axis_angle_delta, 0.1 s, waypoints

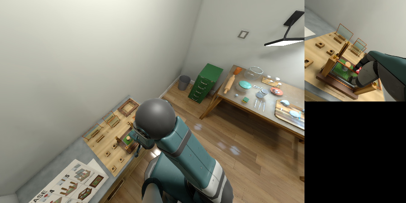R 104 415 973, -7 7 -99, 26 96 5, 10, tips 15 29 124, 15 64 126, 6 44 73. Base. Head 28 56. Camera 2 207 1756, 49 27 -83, 48 -88 0

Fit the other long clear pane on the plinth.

position: 0.0 0.0 1.5; rotation: 0.02 -0.78 -0.63 0.1; gripper: 1.0; thumb: 0.0 -0.1 0.0; index: 0.1 0.1 0.0; middle: 0.0 0.0 0.1
head: -0.1 0.0
